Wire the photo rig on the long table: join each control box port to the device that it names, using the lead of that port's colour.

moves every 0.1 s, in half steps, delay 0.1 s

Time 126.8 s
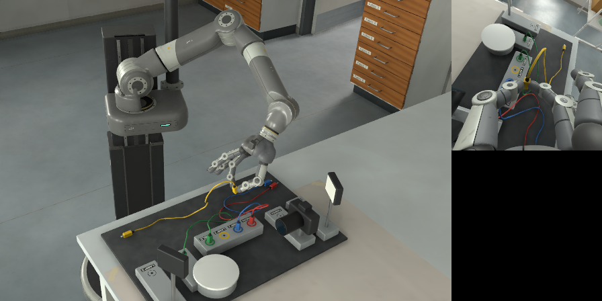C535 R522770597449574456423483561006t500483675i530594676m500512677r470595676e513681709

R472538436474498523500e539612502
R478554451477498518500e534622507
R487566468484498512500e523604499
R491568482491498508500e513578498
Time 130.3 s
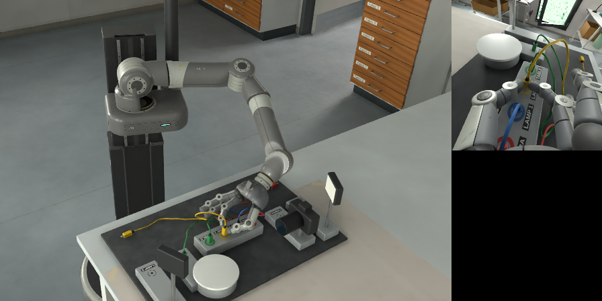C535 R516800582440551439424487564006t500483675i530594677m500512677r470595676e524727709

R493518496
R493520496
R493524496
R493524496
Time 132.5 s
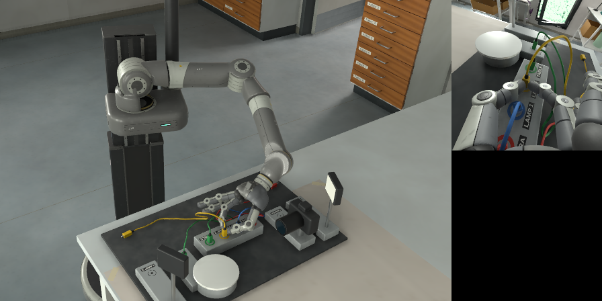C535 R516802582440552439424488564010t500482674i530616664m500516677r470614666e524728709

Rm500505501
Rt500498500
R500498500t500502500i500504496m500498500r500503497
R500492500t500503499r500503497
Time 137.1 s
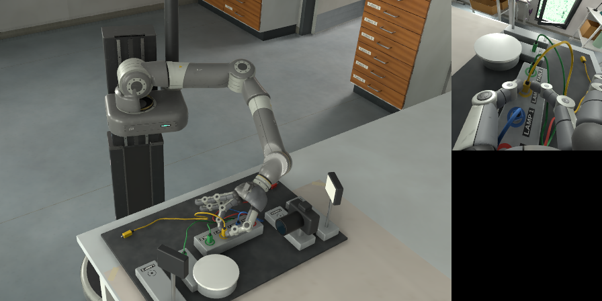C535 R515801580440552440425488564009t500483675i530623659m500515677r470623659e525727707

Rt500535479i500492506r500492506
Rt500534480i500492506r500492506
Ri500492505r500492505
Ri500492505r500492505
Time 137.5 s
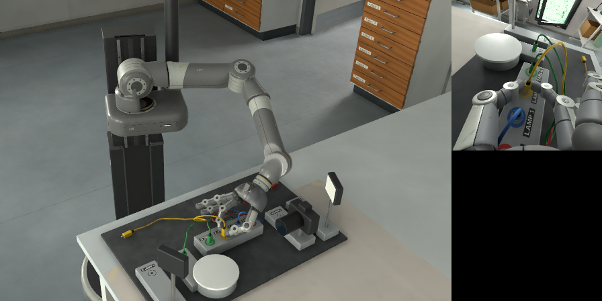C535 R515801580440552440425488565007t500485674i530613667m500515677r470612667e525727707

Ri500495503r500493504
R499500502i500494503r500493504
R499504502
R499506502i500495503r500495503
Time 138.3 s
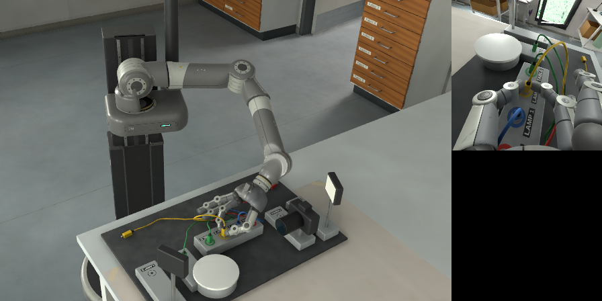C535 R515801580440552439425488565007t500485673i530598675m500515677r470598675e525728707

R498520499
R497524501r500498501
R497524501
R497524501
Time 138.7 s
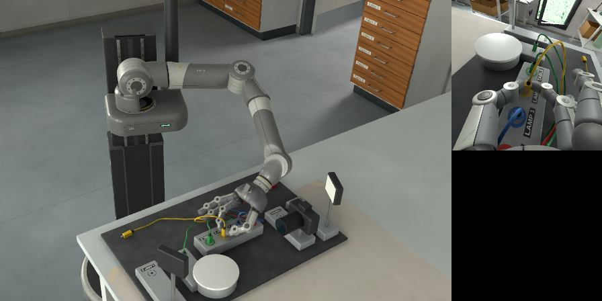C535 R515802580440551439425488565007t500486673i530595676m500515677r470596676e525729707

hold
hold
R497512501
R497502501
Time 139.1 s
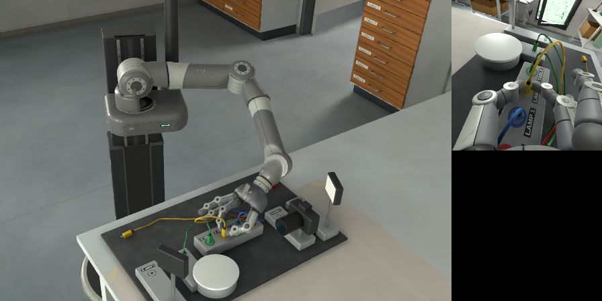C535 R515802580440551439425488565007t500486673i530595676m500515677r470595676e525729707

R497500501
R497500501
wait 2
Rt500530484i500503499m500452468r500502499
Rt500515493i500513493m500471485r500514492
Rt500496501i500522487m500498498r500519489
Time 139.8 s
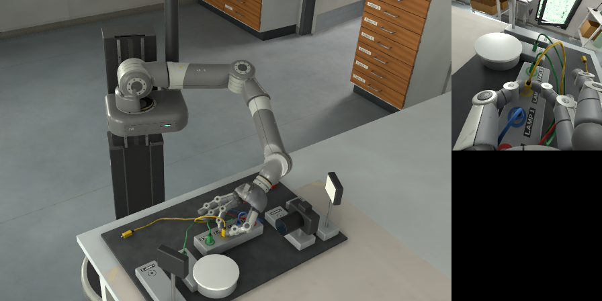C535 R515801580440552439425488564007t500485673i530597675m500515677r470596676e525728707

Rt500489503i500521486m500508501r500525483
Rt500488503i500516489m500509501r500517488
Rt500489502i500510492m500509501r500511491
Rt500495500i500507495m500504500r500505496
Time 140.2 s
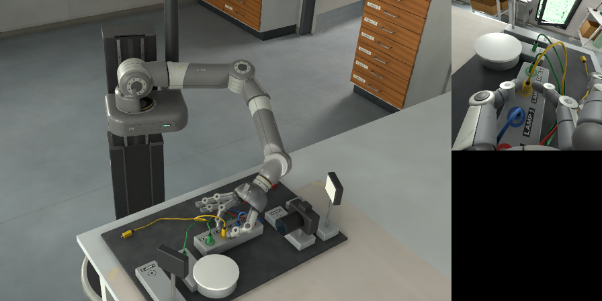C535 R515801580440552439425487564023t500476676i530620661m500522678r470622659e525728708

Rt500499500m500501500
R500498500t500502500m500499500r500503497
R499492502r500502498
R501484503t500501500
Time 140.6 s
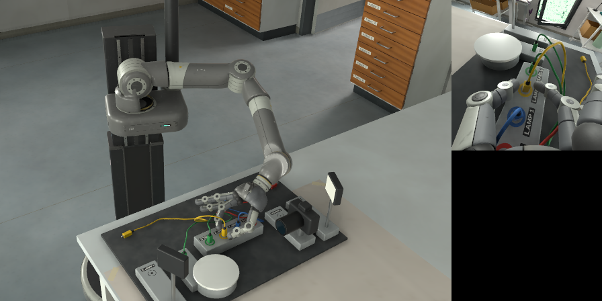C535 R515801580440552439425487564027t500473676i530625657m500524678r470624658e525728708

R504474506
R506464506
R508456509
R511446512
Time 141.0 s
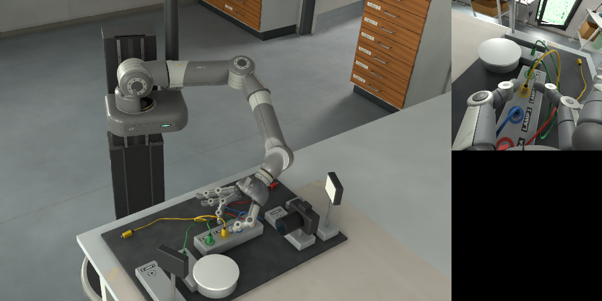C535 R516795581440552439424487564026t500474676i530625657m500524678r470623659e524725709

R516434516
R518434516e494456513
R515442513
R510460509
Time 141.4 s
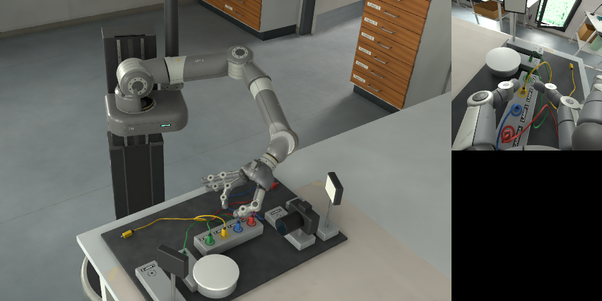C535 R520781585440552439424488564026t500474676i530625657m500524678r470623659e523716713

R506474508
R505484504
hold
R500498500
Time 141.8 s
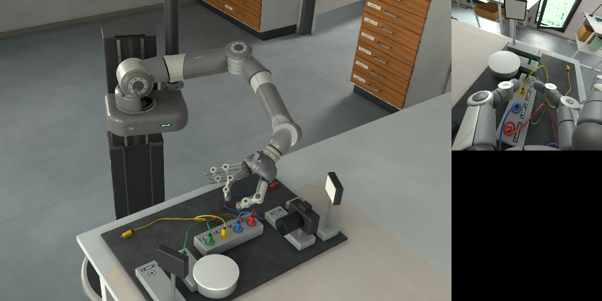C535 R521775586440552439424488564026t500474676i530625657m500524678r470623659e522712714

hold
hold
hold
R490484499502502494500t500501500r500502498
R477468501504504489500t500506498i500498502m500493498r500501499
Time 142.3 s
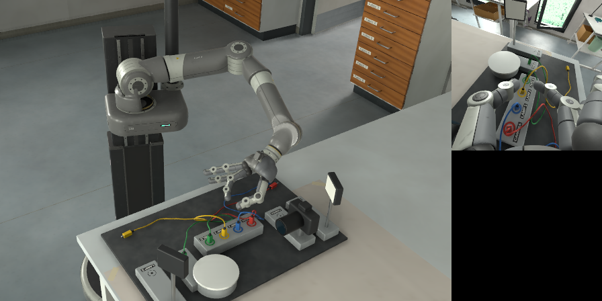C535 R521775586440552439425488564026t500474676i530625657m500524678r470623659e522712714

R455460502507508485500t500502500i500499500m500498500r500502498
R434464504508510482500t500507498i500498502m500490497r500501499
R413476503509510480500t500499501i500500499m500501501r500503497
R399488505508508482500i500504496r500504496
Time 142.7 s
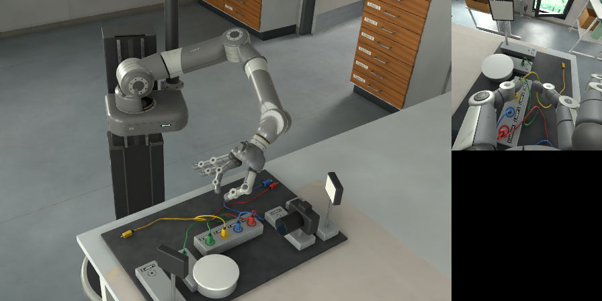C535 R509767587444562446427494568016t500478675i530621660m500518676r470621660e519700715

R395496506507508483500t500498501i500504496
R396502509507508485500i500503497e474434483
R395502506507508485500i500503497e473434479
R393502505507510485500e473438472
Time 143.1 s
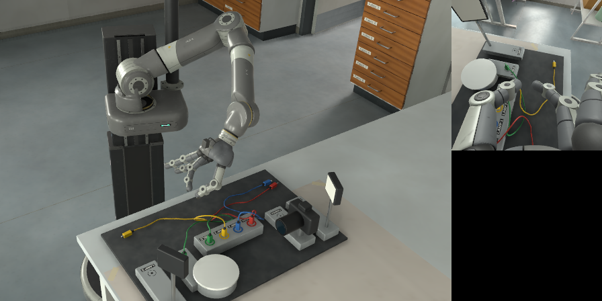C535 R486767588450572453431499572020t500477676i530621660m500521678r470622660e514685714

R395504506508510488500i500503497e478452470
R397506507508508488500e480460464
R399512505506508487500i500503497
R403520507506508487500i500503497
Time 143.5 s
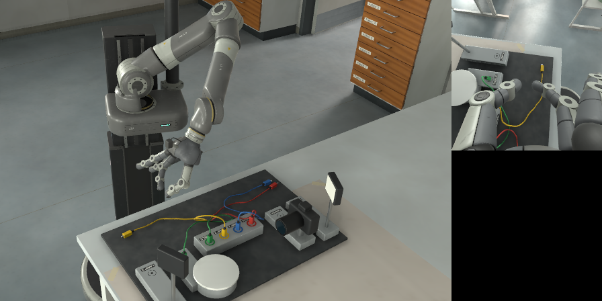C535 R463769590455580460436502577021t500477676i530619662m500521678r470622660e508673707

R414538506506508489500i500503497
R432554503504506493500i500503497
R455566502504504495500i500503497
R472574502504504495500
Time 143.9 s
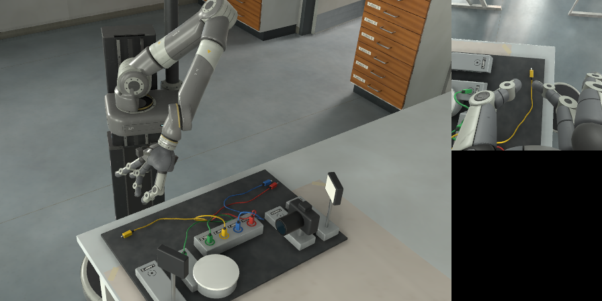C535 R445779590459585466440503580021t500477676i530617664m500521678r470622660e502663692

R483576501i500505496
R489574501501502498500
R493566502i500505496
R495556503501500498500i500505496
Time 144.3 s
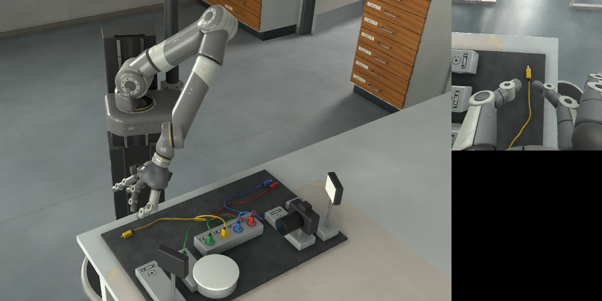C535 R442796591460586468442503581021t500477676i530620662m500521678r470622660e502666676

R496542501501500496500i500504496
R496528499
R498518499i500504496
R499510502
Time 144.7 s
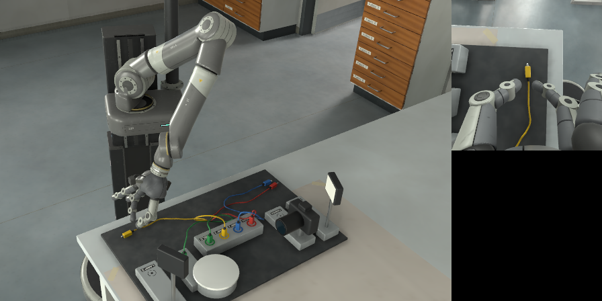C535 R441804591461586468442503581021t500477676i530621661m500521678r470622660e501668666

R499504502
hold
R500502500
hold
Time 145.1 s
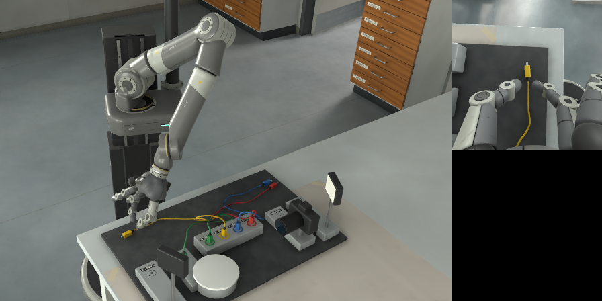C535 R441805591461587468442504581021t500477676i530621660m500521678r470622660e501668665

hold
hold
R487504494500496500500
R476510488500492500500
R468514483500490500500
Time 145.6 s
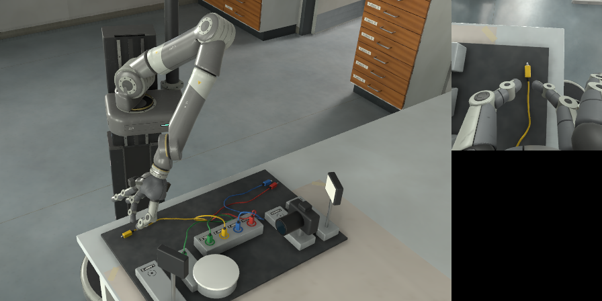C535 R440806591461586468441503580021t500477676i530621660m500521678r470622660e499667663

R469516484500490500500
R482516490i500505496
R493516496
R500514500i500503497
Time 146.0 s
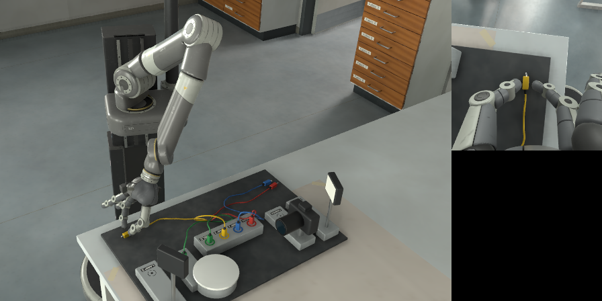C535 R434809587463587466436503577021t500477676i530622660m500521678r470622660e490664651

R502512501
R500506500
R498504499
hold
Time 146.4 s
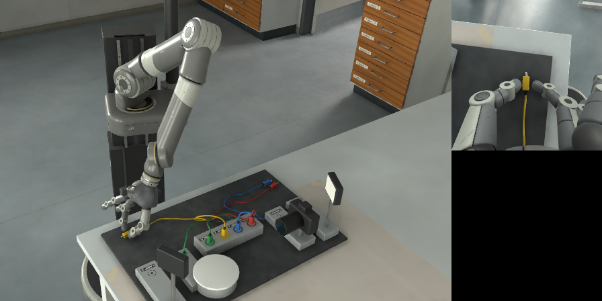C535 R434812587463586466436503577020t500477676i530625657m500521678r470622660e490666648

R500502500
Rt500505500m500497501r500503497
Rm500496501
Rt500506500
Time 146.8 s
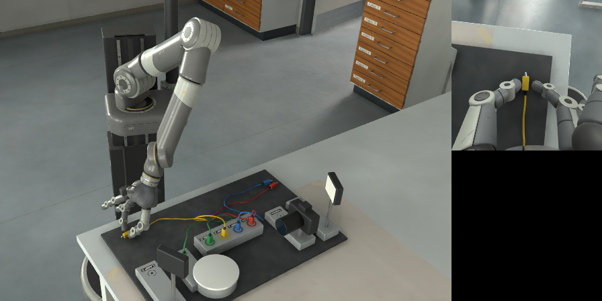C535 R434812587463586466436503577020t500477676i530625657m500520678r470622660e489666648

Rt500506500m500494500
Rt500505500m500494500
Rt500501499m500498499
Rt500504498i500498502m500493497r500503497
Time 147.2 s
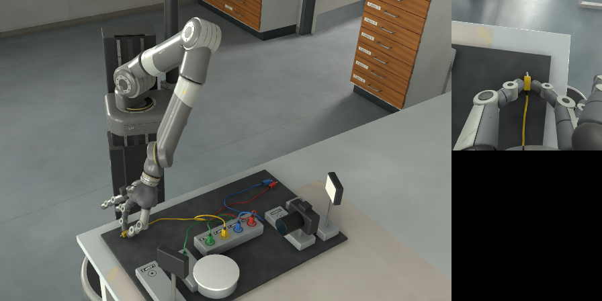C535 R434812587463586466436503577011t500483676i530625657m500517679r470621661e490666648

Rt500507496i500493506m500487494r500499501
Rt500509496m500484493r500495504
R500498500i500492506m500485494r500493506
R500492500i500492506r500492506
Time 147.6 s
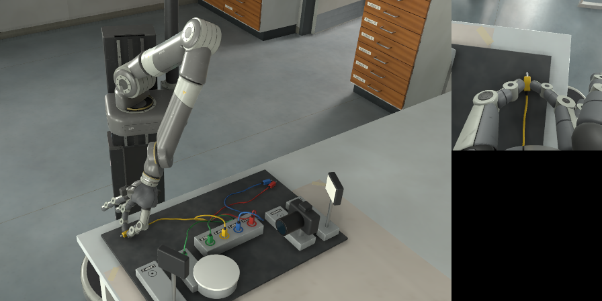C535 R434812587463586466436503577009t500484675i530620661m500516678r470619662e490666648

R499486502t500505498i500492506m500490497r500493505
R499482502t500503499i500492505m500494498
R497478501i500492505r500501499
R499476502i500492505r500504497
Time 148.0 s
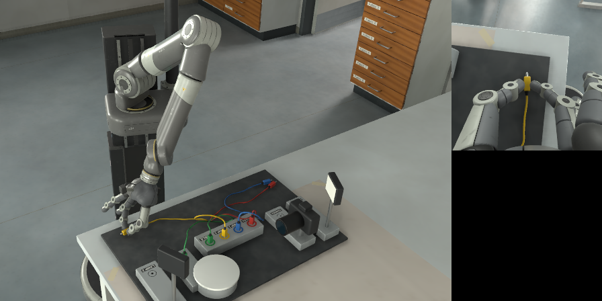C535 R434809587463586466436503577010t500484675i530611668m500516678r470607671e489664650

R497478501i500493504
R497484501
hold
R500498500i500501500r500505496
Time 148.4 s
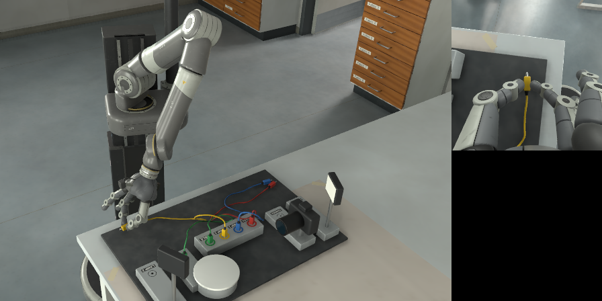C535 R434805588464587466436503577010t500483676i530602673m500516678r470607671e490662655

hold
hold
R501486496500500494500t500505498i500501499m500491497r500507495
R504470489498502487500t500511496m500482493
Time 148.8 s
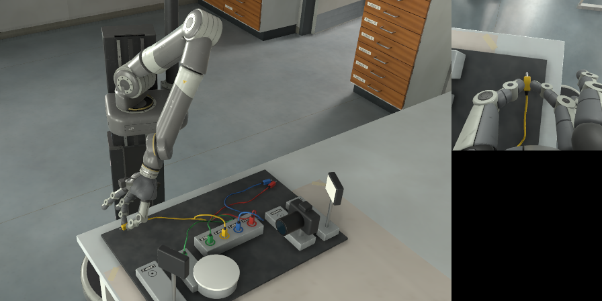C535 R434804588463586466436503577010t500483676i530603673m500516678r470606671e490662655

R504454482496506480500t500517493i500499500m500473488r500506496
R505446478497508476500t500518492i500496502m500473487r500502498
R508452475499510470500i500494503r500501500
R509462471500512466500i500494503
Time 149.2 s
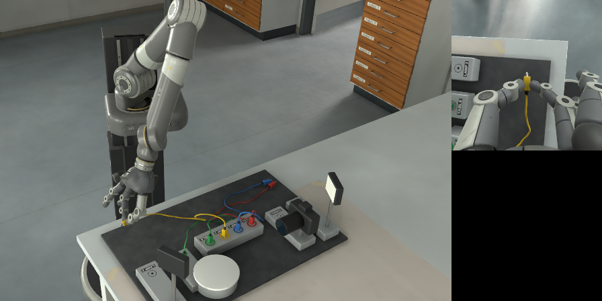C535 R435795584475590465440514579008t500484675i530602673m500515678r470609670e476650657

R506472468500512466500t500519491i500495502m500471485r500501499
R508480469502510469500t500524488m500463480r500498501
R510486470502510469500t500528485i500498501m500458474r500496503
R510490470502512467500t500531483m500454470r500495503e437496475
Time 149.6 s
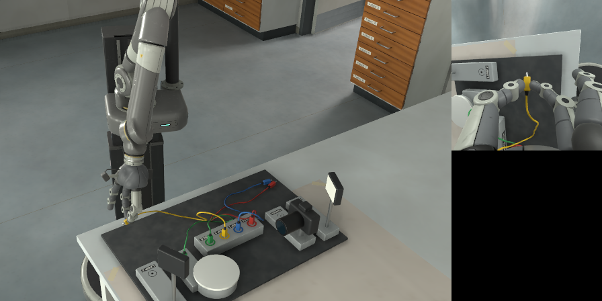C535 R437789578494594467452526584008t500485675i530596676m500515677r470608670e454642654

R509492467503512465500t500534480m500450465r500497502e450504473
R509496465503510463500t500535478m500448462r500501499
R509498467505510466500r500500499
R509500467507512466500t500535479
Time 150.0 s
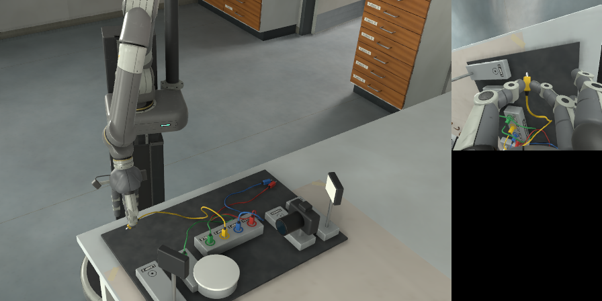C535 R440787571515594469468535588007t500486675i530595676m500515677r470604673e442642648

R510500468507512465500t500534479i500499500r500497502
R511500466507510465500m500447462r500494503
R509500465509510465500
R509500465509510467500r500498501
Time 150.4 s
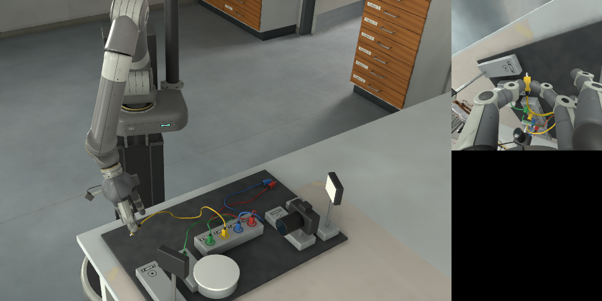C535 R443787563536589472486535592006t500486674i530594676m500515677r470602673e435646639

R512502464510508468500r500497501
R512502464513508466500
R510502463513508466500
R510502463513508466500r500498501
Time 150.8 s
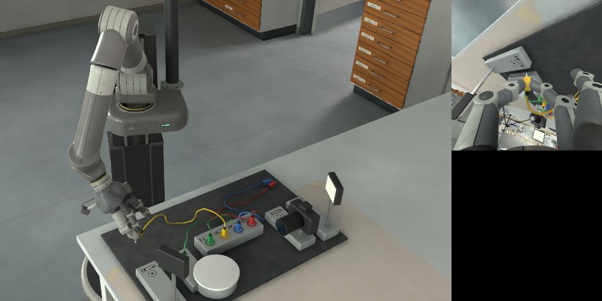C535 R446786555555580476500529596006t500486674i530594676m500515677r470597676e428653629

R512506464515508467500
R514512463517508468500
R516520463516506469500
R518530464514506469500
